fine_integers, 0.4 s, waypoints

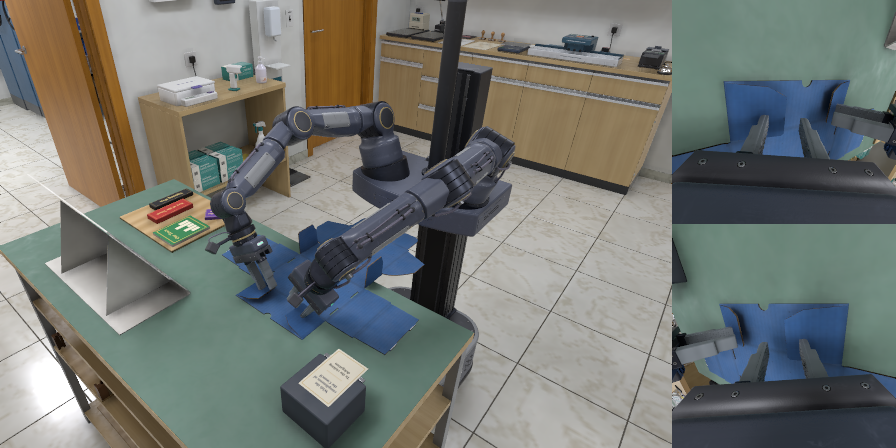R 684 -68 40, 0 52 -85, 0 -85 -52, 40. L 685 48 39, 0 -52 -85, -1 -85 52, 40. Base. Camera 1247 635 770, -65 -55 -53, -65 76 0
68394,-6786,4008,-25948,-13,-31,4001,68508,4769,3887,25923,-99,-7,4016,0,0,0

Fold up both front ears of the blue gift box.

68373,-6644,3457,-25908,-9,-30,3992,68501,4652,3261,25862,-106,-20,4012,0,4,1
